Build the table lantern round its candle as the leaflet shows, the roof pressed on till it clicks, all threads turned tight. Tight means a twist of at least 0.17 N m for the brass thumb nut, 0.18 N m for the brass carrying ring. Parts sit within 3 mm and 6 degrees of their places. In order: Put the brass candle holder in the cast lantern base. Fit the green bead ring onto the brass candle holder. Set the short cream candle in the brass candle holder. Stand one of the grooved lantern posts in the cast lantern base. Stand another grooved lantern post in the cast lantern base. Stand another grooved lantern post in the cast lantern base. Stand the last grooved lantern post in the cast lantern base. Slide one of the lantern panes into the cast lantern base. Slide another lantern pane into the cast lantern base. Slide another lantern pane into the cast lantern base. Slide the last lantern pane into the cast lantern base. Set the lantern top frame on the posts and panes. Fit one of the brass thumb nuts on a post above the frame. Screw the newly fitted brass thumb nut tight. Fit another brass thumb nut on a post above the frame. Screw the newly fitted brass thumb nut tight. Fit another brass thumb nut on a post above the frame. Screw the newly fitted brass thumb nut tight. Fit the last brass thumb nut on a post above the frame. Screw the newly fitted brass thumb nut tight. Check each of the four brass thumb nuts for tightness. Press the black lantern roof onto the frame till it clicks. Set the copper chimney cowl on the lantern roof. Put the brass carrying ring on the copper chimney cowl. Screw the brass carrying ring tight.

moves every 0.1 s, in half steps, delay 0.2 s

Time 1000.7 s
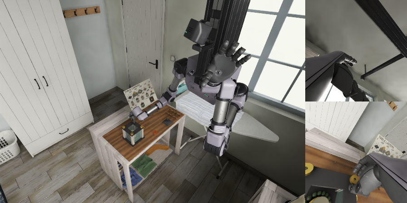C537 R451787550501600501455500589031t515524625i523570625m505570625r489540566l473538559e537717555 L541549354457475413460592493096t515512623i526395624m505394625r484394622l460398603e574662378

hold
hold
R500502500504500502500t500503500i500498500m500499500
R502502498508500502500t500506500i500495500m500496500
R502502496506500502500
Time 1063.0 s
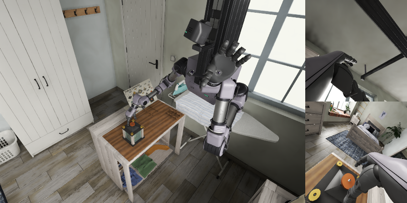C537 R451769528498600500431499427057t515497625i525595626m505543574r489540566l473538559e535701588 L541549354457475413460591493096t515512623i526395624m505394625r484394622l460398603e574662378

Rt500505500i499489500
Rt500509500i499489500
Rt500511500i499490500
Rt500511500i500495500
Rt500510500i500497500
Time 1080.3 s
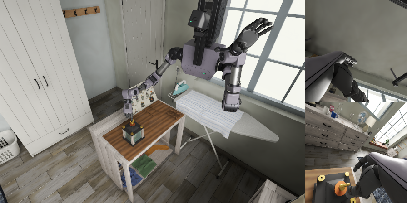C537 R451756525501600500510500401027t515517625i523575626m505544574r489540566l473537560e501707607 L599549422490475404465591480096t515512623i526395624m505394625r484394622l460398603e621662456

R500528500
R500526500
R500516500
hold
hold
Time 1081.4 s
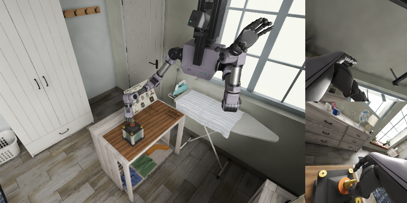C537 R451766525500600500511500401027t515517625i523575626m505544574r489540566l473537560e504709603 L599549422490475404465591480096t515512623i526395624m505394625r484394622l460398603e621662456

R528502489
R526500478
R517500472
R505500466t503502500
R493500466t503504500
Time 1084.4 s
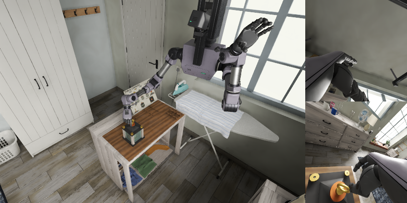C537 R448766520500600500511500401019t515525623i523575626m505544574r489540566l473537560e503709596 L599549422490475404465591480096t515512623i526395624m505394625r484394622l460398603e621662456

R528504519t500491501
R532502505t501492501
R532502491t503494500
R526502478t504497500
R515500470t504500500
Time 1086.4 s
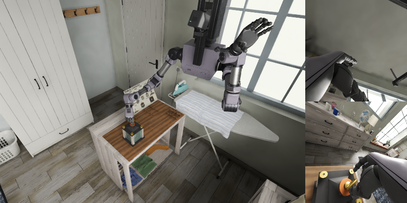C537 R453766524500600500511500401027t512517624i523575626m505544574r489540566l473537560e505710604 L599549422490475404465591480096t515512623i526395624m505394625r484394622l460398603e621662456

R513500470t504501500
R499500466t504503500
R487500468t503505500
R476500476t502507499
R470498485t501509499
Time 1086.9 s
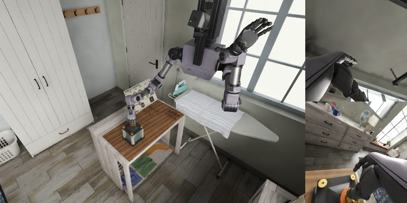C537 R457767518500600500511500401034t515510625i523575626m505544574r489540566l473537560e509712599 L599549422490475404465591480096t515512623i526395624m505394625r484394622l460398603e621662456

R466496499t499510499
R464498513
R470500527t495502500
R483502532
R499502536t496496501
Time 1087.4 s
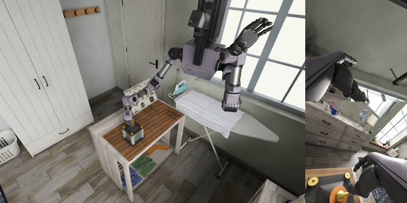C537 R450767517500600500511500401021t518523624i523575626m505544574r489540566l473537560e505710594 L599549422490475404465591480096t515512623i526395624m505394625r484394622l460398603e621662456

R513502534t498494501
R522502526t499492501
R526502518t501492501
R520502510t502493501
Rt503495500
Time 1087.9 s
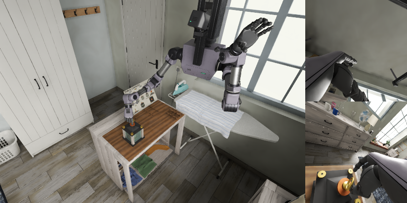C537 R452767524500600500511500401024t512520624i523575626m505544574r489540566l473537560e504709602 L599549422490475404465591480096t515512623i526395624m505394625r484394622l460398603e621662456

Rt504497500
Rt503499500
Rt503501500
Rt502503500
Rt501501500i500498500
R498500502t500501500i499495500
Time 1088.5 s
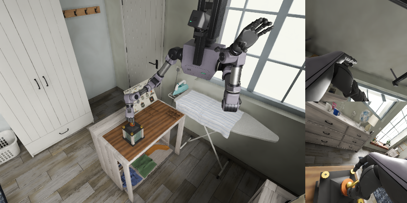C537 R453767525500600500511500401032t515513625i523575626m505544574r489540566l473537560e506710605 L599549422490475404465591480096t515512623i526395624m505394625r484394622l460398603e621662456

R498502504i499491500
R496502506i499489500
R494502508t500501500
R492502508t500510499i499494498m500500499l500500499
R492502508t500502500i500498500m500499500l500501500
R494502506t500504500i500498500m500499500l500501500
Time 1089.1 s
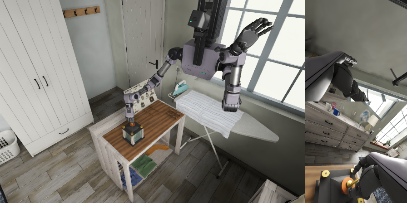C537 R453767526500600500511500401025t515514625i522564626m505544574r489540566l473537560e505710605 L599549422490475404465592480096t515512623i526395624m505394625r484394622l460398603e621662456

R494500506t500504500m500500501l500500501
Rt500508500
Rt500510500
Rt500511500
Rt501509498i499489497m500500498r500500499l500500498
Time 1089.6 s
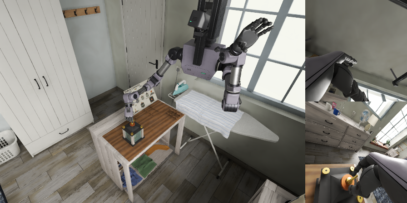C537 R451767528500600500511500401015t515522624i522561625m505543575r489540566l473538560e504709606 L599549422490475404465592480096t515512623i526395624m505394625r484394622l460398603e621662456

Rt500501500i500499500m500500499r500500501l500500499
Rt500501500
Rt500504499i500499499r500500501
Rt501515496i499487495m500500497r500500497l500500498
R500502500500504500500t499500501i500502501m500500501r500500499l500500501
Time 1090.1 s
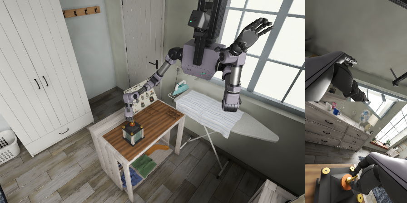C537 R451767528500600500511500401004t515531624i521557625m505543574r489540566l473538559e504709606 L599549422490475404465592480096t515512623i526395624m505394625r484394622l460398603e621662456

R500502500500516500500t500499500i500503501m500500501l500500501
R500502502500530500500t501502500i500501500m500500499r500500499l500500499
R502502502500538500500t501503499i500499499m500500497r500500497
R502502502500538500500t500501500i500499500
R500502500500538500500i500501500m500500497r500500497l500500498
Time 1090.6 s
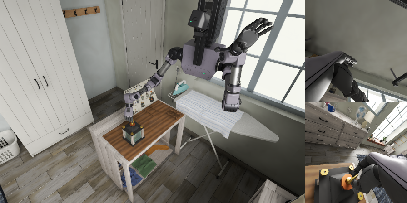C537 R451768528500600500499500400000t515536623i521556624m505543574r489540565l473538559e506710608 L599549422490475404465591480096t515512623i526395624m505394625r484394622l460398603e621662456

R500500500500540500500i500501501r500501498
R502500500500538502500t501499501i500502501r500501499l500501499
R502500500500538502500i500502501r500500501
R502502500500540500500t501499500m500500501r500500502l500500501
R500502500500540500500t501499500i500502500m500500502
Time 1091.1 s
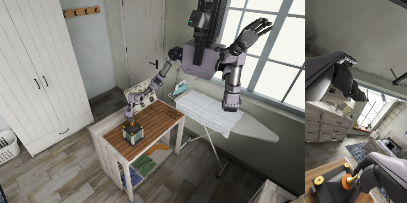C537 R451768528500600500465500406000t514536623i521556625m505543569r489541561l473538556e514713610 L599549422490475404465592480096t515512623i526395624m505394625r484394622l460398603e621662456

R500500500500540502500r500500502
R502500502500538502500m500500502l500500501
R502502502500538500500
R502502500502538500500r500500501l500500501
R502500500502538500500
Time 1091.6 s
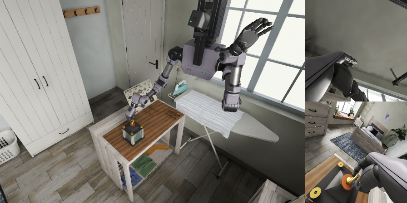C537 R451768528500600499434500425001t514535624i521558625m505543571r489541563l473538557e522717607 L599549422490475404465592480096t515512623i526395624m505394625r484394622l460398603e621662456

R502500500502538500500t501500500i500499500
R500502500500540502500r500500499
R500500500500540502500t502501500m500500499l500500499
R502500500502538500500t502501500
R500502500502538500500t502500500i500501500
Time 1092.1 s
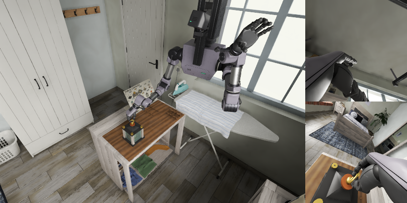C537 R451768529500600500412500452001t513535624i521558625m505543572r489541564l473538558e528719600 L599549422490475404465591480096t515512623i526395624m505394625r484394622l460398603e621662456

R500500500500538500500
R502500500500538500500m500500501l500500501
R502500500502540500500t503500500r500500501
R502500500502540500500t503501500i500499500
R500500500500538500500t503502500i500498500m500500499r500500499l500500499
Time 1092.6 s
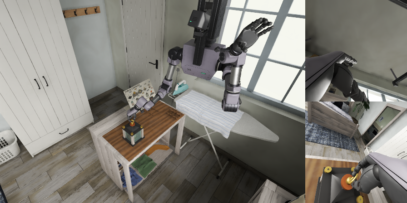C537 R452768529500600499401500486001t512535624i521558625m505543571r489541563l473538557e532720593 L599549422490475404465591480096t515512623i526395624m505394625r484394622l460398603e621662456

R500500500500538500500t504503500m500500498r500500498l500500498
R502502500502540500500t504502500
R502502500502538500500t505501500i500499500
R502502500502522500500i500501500
R500502502t505500500l500500501
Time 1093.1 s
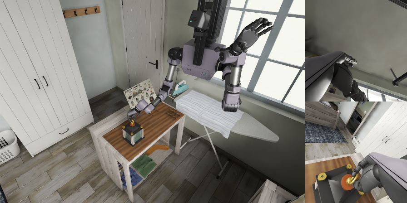C537 R452768528500600500402500521001t510535624i521557625m505543570r489541562l473538556e532719584 L599549422490475404465591480096t515512623i526395624m505394625r484394622l460398603e621662456

Rm500500501r500500501
R500502502500502500500
Rt506500501m500500502r500500502l500500501
Ri500503501
R500500502500504500500l500500501
R500500500500516500500t506499500m500500501r500500501
R500502500502528500500
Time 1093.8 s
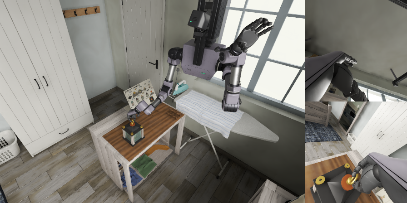C537 R452768528500600500405500530001t509534624i521556624m505543572r489540564l473538557e532718581 L599549422490475404465591480096t515512623i526395624m505394625r484394622l460398603e621662456

R500502498502534500500
R500500498500534500500
R502500498500522500500l500500501
Rt507500501
hold
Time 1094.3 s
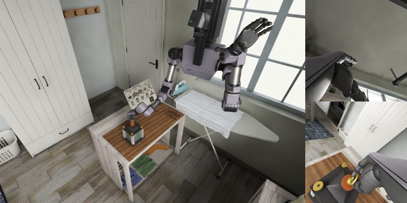C537 R452768528500600500413500550001t508534623i521556624m505543572r489540565l473538558e530717576 L599549422490475404465591480096t515512623i526395624m505394625r484394622l460398603e621662456

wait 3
R500502500
hold
hold
R502502498500512498500
R502502498500520498500
R500502498500524500500
R500502500500524500500
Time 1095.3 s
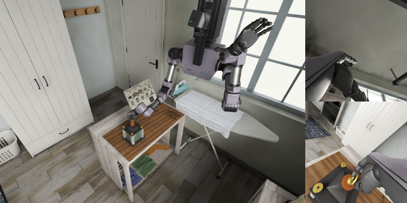C537 R452768528500600500416500554000t507535623i521557625m505543572r489540565l473538559e530716574 L599549422490475404465591480096t515512623i526395624m505394625r484394622l460398603e621662456

hold
hold
hold
R502502500500488500500t509498501i500503501m500500501
R502502500500472500500t509496501i500505501r500500501
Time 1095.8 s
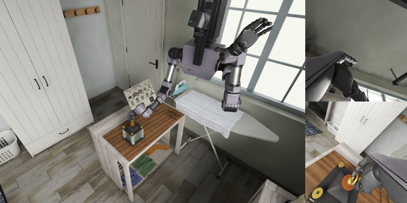C537 R452768528500600500424500565000t506535623i521557625m505543572r489540565l473538559e528715571 L599549422490475404465591480096t515512623i526395624m505394625r484394622l460398603e621662456

R502502500500462500500t509493501i501508501m500500501l500500501
R500502500500462500500t506493501i501508501m500500501
R500500500500462500500t507492501i501509501
R498500500500462500500t506494502i501506501
R498500500500466500500t505496501i500503500
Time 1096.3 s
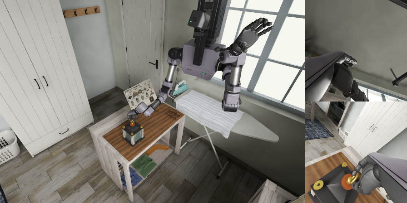C537 R452768528500600500410500544006t511531623i522562625m505543574r489540565l473538559e531717577 L599549422490475404465592480096t515512623i526395624m505394625r484394622l460398603e621662456

R498498500500472500500i500499500
R498500502500470500500
R498500502498466500500t499501500
R500496504498464500500t498502500
R500488502500466500500
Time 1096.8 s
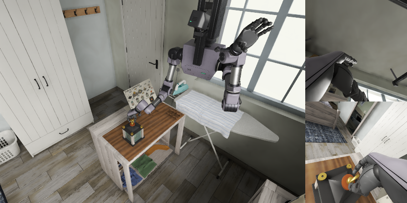C537 R452768528500600501401500515015t517525625i522566626m505543574r489540565l473538560e533719584 L599549422490475404465592480096t515512623i526395624m505394625r484394622l460398603e621662456

R500474500500476500500
R498458500
R498458502
R500466500
R502482500
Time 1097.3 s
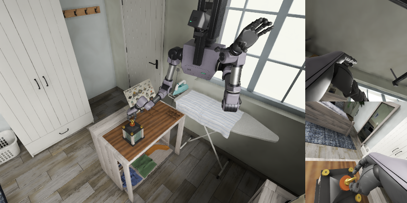C537 R452763528500600500400500491013t515527625i522565626m505543574r489540565l473538560e532720591 L599549422490475404465592480096t515512623i526395624m505394625r484394622l460398603e621662456

hold
hold
hold
hold
R500488500t499497500i500503500
R502474500t500494500i501507500
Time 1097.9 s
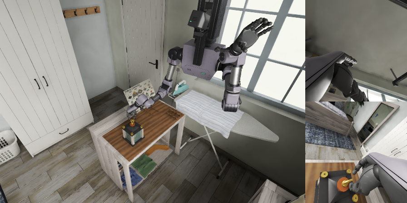C537 R452758529500600500400500491013t515527625i522565626m505543574r489540565l473538560e532720591 L599549422490475404465592480096t515512623i526395624m505394625r484394622l460398603e621662456

R514456504t500491500i501510500
R532444509t500489500i501511500
R554446517t500488500i501511500
R566454521t500488500i501511500
R570460523t500490500i501510500
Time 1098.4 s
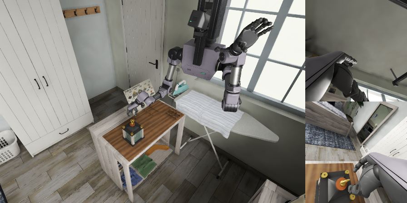C537 R455750530500600500400500491026t515518625i523575626m505543574r489540565l473538560e533720592 L599549422490475404465591480096t515512623i526395624m505394625r484394622l460398603e621662456

R564462519
R550472515
R532482509
R514492506
R504498502
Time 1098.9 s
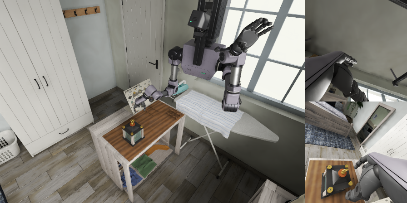C537 R471739535500600500400500491046t515505625i524588626m505543574r489540565l473538560e549721592 L599549422490475404465592480096t515512623i526395624m505394625r484394622l460398603e621662456

hold
hold
hold
hold
hold
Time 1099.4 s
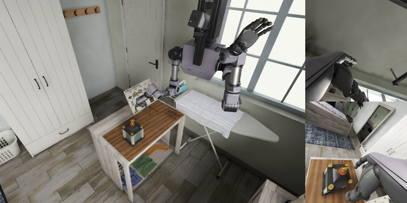C537 R473738535500600500400500491046t515504625i524588626m505543574r489540565l473538560e551721592 L599549422490475404465592480096t515512623i526395624m505394625r484394622l460398603e621662456

hold
hold
hold
hold
hold
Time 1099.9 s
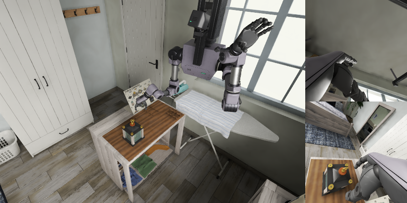C537 R473738535500600500400500491046t515504625i524588626m505543574r489540565l473538560e551721592 L599549422490475404465591480096t515512623i526395624m505394625r484394622l460398603e621662456

done
